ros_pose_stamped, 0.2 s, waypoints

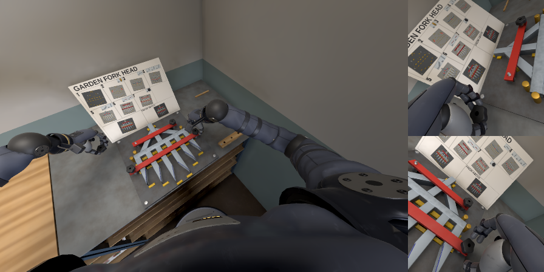R 501 -80 964, 1 -1 -100, 91 41 0, 39, tips 15 20 125, 24 74 126, 7 74 125, -10 40 66, -21 39 60. L 507 341 962, 1 1 -100, -93 36 0, 25, tips 15 -26 124, 24 -65 125, 5 -66 125, -10 -43 55, -22 -42 50. Base. Head -14 56. Camera 117 -18 1477, 54 -14 -83, -25 -97 0
right_pose: {position: {x: 0.5013, y: -0.0801, z: 0.9637}, orientation: {x: 0.541, y: 0.841, z: -0.001, w: 0.004}}
right_gripper: {position: 0.0391}
right_thumb: {thumb_x: 0.0153, thumb_y: 0.0198, thumb_z: 0.1245}
right_index: {index_x: 0.0240, index_y: 0.0741, index_z: 0.1259}
right_middle: {middle_x: 0.0067, middle_y: 0.0737, middle_z: 0.1253}
right_ring: {ring_x: -0.0097, ring_y: 0.0405, ring_z: 0.0660}
right_little: {little_x: -0.0210, little_y: 0.0390, little_z: 0.0598}
left_pose: {position: {x: 0.5065, y: 0.3414, z: 0.9619}, orientation: {x: -0.567, y: 0.824, z: 0.003, w: 0.007}}
left_gripper: {position: 0.0252}
left_thumb: {thumb_x: 0.0151, thumb_y: -0.0255, thumb_z: 0.1239}
left_index: {index_x: 0.0241, index_y: -0.0654, index_z: 0.1254}
left_middle: {middle_x: 0.0054, middle_y: -0.0660, middle_z: 0.1249}
left_ring: {ring_x: -0.0097, ring_y: -0.0431, ring_z: 0.0555}
left_little: {little_x: -0.0220, little_y: -0.0420, little_z: 0.0505}
base: {forward: 0.0000, left: 0.0000, turn_left: 0.000}
head: {pan: -0.252, tilt: 0.978}

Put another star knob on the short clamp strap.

right_pose: {position: {x: 0.5023, y: -0.0805, z: 0.9628}, orientation: {x: 0.539, y: 0.842, z: -0.002, w: 0.003}}
right_gripper: {position: 0.0402}
right_thumb: {thumb_x: 0.0152, thumb_y: 0.0198, thumb_z: 0.1246}
right_index: {index_x: 0.0238, index_y: 0.0748, index_z: 0.1260}
right_middle: {middle_x: 0.0066, middle_y: 0.0736, middle_z: 0.1253}
right_ring: {ring_x: -0.0098, ring_y: 0.0402, ring_z: 0.0656}
right_little: {little_x: -0.0216, little_y: 0.0391, little_z: 0.0594}
left_pose: {position: {x: 0.5055, y: 0.2972, z: 0.9638}, orientation: {x: -0.427, y: 0.904, z: 0.002, w: 0.001}}
left_gripper: {position: 0.0112}
left_thumb: {thumb_x: 0.0181, thumb_y: -0.0532, thumb_z: 0.1144}
left_index: {index_x: 0.0218, index_y: -0.0509, index_z: 0.1205}
left_middle: {middle_x: 0.0052, middle_y: -0.0540, middle_z: 0.1194}
left_ring: {ring_x: -0.0098, ring_y: -0.0436, ring_z: 0.0553}
left_little: {little_x: -0.0217, little_y: -0.0420, little_z: 0.0504}
base: {forward: 0.0000, left: 0.0000, turn_left: -0.001}
head: {pan: -0.249, tilt: 0.978}
